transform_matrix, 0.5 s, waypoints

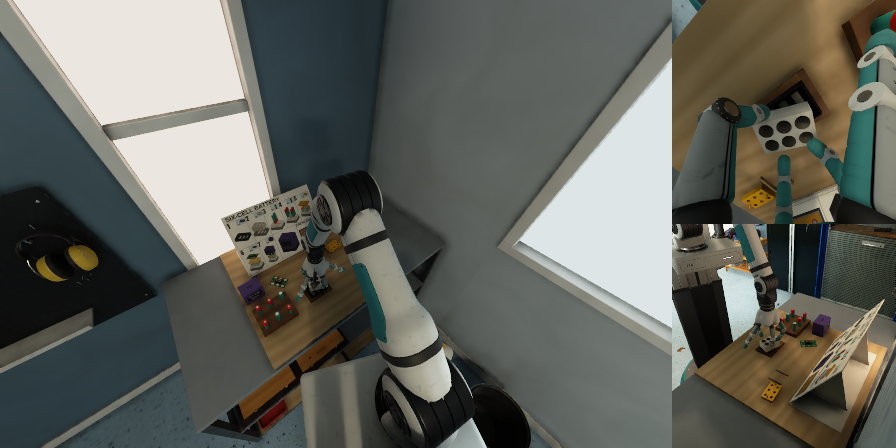R 559 120 882, 1 0 -100, 92 39 1, 63, tips 0 -40 147, 112 -36 130, 23 32 147, -23 32 147, -112 -36 130. Base. Camera 23 169 1739, 69 -17 -70, -23 -97 0
matrix: -0.385 0.923 0.008 0.559 0.923 0.385 -0.005 0.120 -0.007 0.006 -1.000 0.882; gripper: 0.063; thumb: 0.000 -0.040 0.147; index: 0.112 -0.036 0.130; middle: 0.023 0.032 0.147; ring: -0.023 0.032 0.147; little: -0.112 -0.036 0.130
base: 0.000 0.000 0.000

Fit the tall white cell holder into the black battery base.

matrix: -0.179 0.984 -0.003 0.568 0.984 0.179 0.002 0.121 0.002 -0.003 -1.000 0.888; gripper: 0.072; thumb: 0.000 -0.045 0.147; index: 0.113 -0.036 0.130; middle: 0.026 0.036 0.147; ring: -0.026 0.035 0.147; little: -0.113 -0.036 0.130
